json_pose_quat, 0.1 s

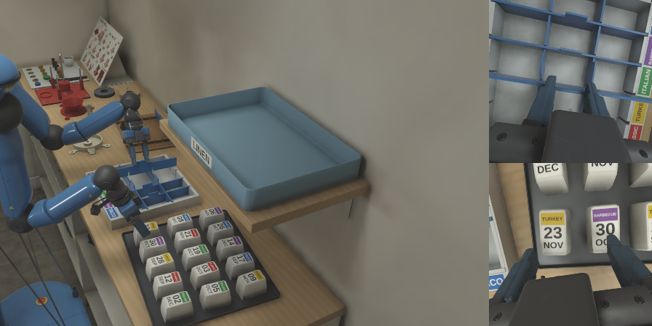R 397 -349 110, 39 0 -92, -1 -100 0, 94. L 522 -22 128, -4 -44 -90, -100 1 4, 39. Base. Camera 21 -1544 1141, 45 71 -54, 86 -51 6
{"right": {"position": [0.397, -0.349, 0.110], "rotation": [0.000, -0.980, 0.003, -0.198], "gripper": 0.094}, "left": {"position": [0.522, -0.022, 0.128], "rotation": [0.173, 0.690, -0.688, 0.143], "gripper": 0.039}, "base": [0.000, 0.000, 0.000]}

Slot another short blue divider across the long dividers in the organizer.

{"left": {"position": [0.522, -0.022, 0.124], "rotation": [0.172, 0.691, -0.687, 0.143], "gripper": 0.031}}
